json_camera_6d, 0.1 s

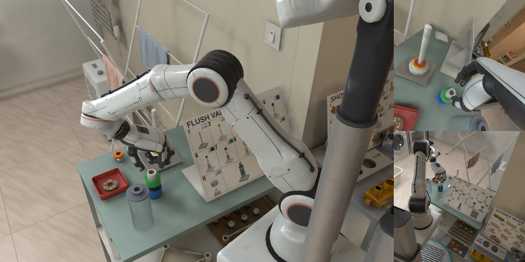R -154 110 1274, 2 78 63, 94 -23 25, 44, tips 22 34 177, 34 99 178, 9 99 178, -14 57 94, -30 56 85. Base. Camera 1035, -3 -78 -62
{"arm": {"position": [-0.154, 0.110, 1.274], "rotation": [-0.342, -0.584, 0.736, 0.939, -0.233, 0.252], "gripper": 0.044, "thumb": [0.022, 0.034, 0.177], "index": [0.034, 0.099, 0.178], "middle": [0.009, 0.099, 0.178], "ring": [-0.014, 0.057, 0.094], "little": [-0.030, 0.056, 0.085]}, "base": [0.000, 0.000, 0.000]}

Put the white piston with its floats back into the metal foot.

{"arm": {"position": [-0.155, 0.117, 1.280], "rotation": [-0.342, -0.585, 0.736, 0.940, -0.232, 0.251], "gripper": 0.045, "thumb": [0.022, 0.033, 0.177], "index": [0.034, 0.099, 0.178], "middle": [0.009, 0.100, 0.178], "ring": [-0.014, 0.057, 0.094], "little": [-0.030, 0.056, 0.085]}, "base": [0.000, 0.000, 0.000]}
